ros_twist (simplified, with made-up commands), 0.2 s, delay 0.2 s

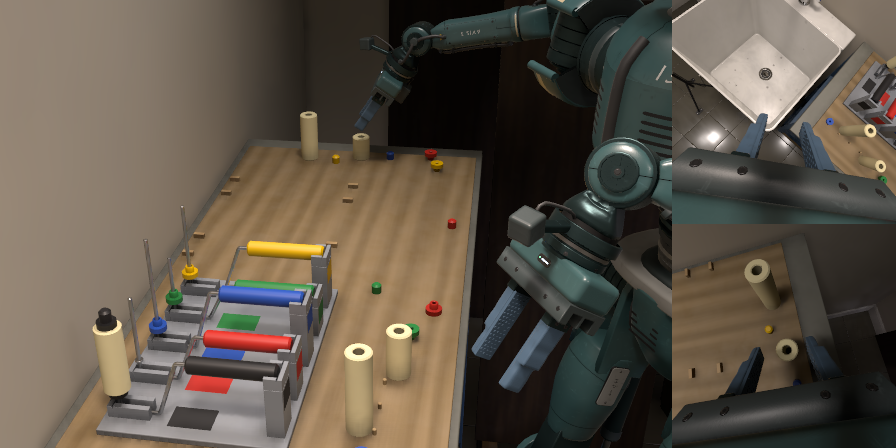R 202 -751 101, 47 -27 -84, -50 -86 0, 58. L 479 299 283, 54 0 -84, 0 -100 0, 44. Base. Camera 852 896 807, -29 -83 -48, -94 34 -2

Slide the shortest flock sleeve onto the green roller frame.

right_twist: {linear: {x: 0.012, y: -0.007, z: -0.082}, angular: {x: 0.00, y: 0.00, z: 0.00}}
right_gripper: {position: 0.058}
left_twist: {linear: {x: 0.000, y: 0.000, z: 0.000}, angular: {x: 0.00, y: 0.00, z: 0.00}}
left_gripper: {position: 0.044}
cmd_vel: {linear: {x: 0.000, y: 0.000}, angular: {z: 0.00}}
